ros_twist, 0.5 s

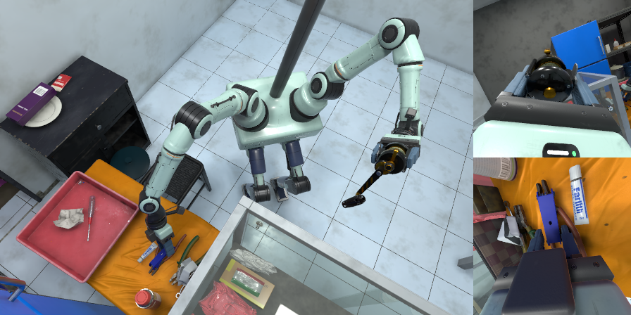R 355 -554 27, 52 3 -86, -73 -51 -46, 37. L 366 108 451, 51 -77 39, -57 -64 -51, 76. Camera 632 -415 1158, -45 15 -88, 24 97 4

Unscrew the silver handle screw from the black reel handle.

right_twist: {linear: {x: 0.001, y: 0.000, z: 0.000}, angular: {x: 0.00, y: 0.00, z: 0.00}}
right_gripper: {position: 0.000}
left_twist: {linear: {x: 0.000, y: 0.000, z: 0.000}, angular: {x: 0.00, y: 0.00, z: 0.00}}
left_gripper: {position: 0.037}
